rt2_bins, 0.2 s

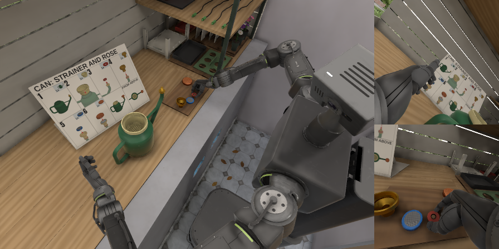R 536 -296 25, 21 41 -89, 89 -45 0, 14, tips 13 21 105, 13 57 105, 5 37 62, -9 34 55, -17 33 50. L 604 281 154, 39 -92 0, -92 -39 0, 0, tips 54 -81 66, 20 -68 88, 4 -71 93, -11 -66 89, -26 -58 76. Base. Camera 220 442 834, 24 -54 -81, -85 -51 9

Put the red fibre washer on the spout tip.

0 128 128 128 128 128 128 255 128 128 129 128 129 129 127 129 128 128 129 128 127 128 128 128 128 128 128 128 128 255 128 128 128 128 128 128 128 128 128 128 128 128 128 128 128 128 128 128
